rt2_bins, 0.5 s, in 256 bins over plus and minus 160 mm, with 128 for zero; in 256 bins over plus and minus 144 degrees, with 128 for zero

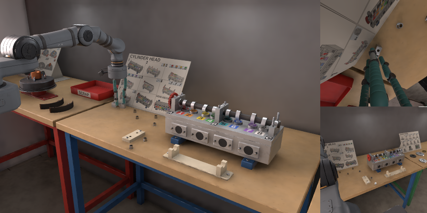R 727 20 853, 0 0 -100, -22 -98 0, 36. Base. Camera -321 -1041 1359, 75 56 -34, 60 -80 0

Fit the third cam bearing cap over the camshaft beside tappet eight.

0 128 128 129 128 128 127 220 128 128 128
